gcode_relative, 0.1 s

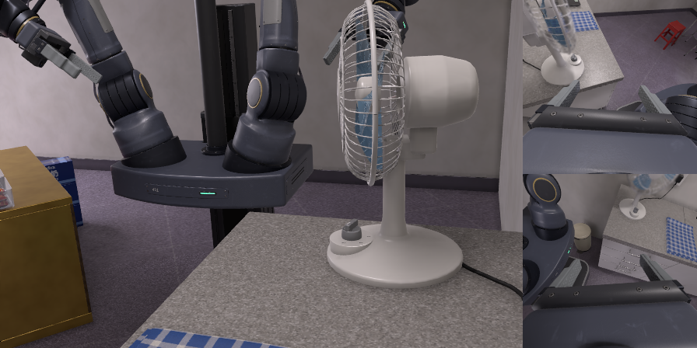R 387 -72 287, -8 77 -63, 92 30 24, 110. L 177 403 275, 71 -36 -61, -41 -91 6, 110. Camera 1325 626 430, -89 -33 -31, -33 94 -6

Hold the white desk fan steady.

T1 G91 G1 X0.5 Y0.1 Z-0.4
T2 G91 G1 X0.7 Y0.2 Z-0.4
